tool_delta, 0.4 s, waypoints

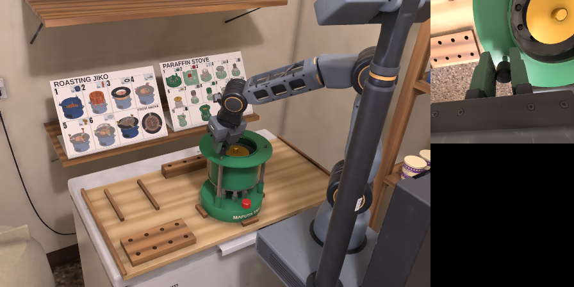R 49 633 1044, -15 95 26, 86 0 50, 21. Base. Camera 925, 3 52 86, 100 -5 0

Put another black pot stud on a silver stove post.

R498501514500500499479 B500500500
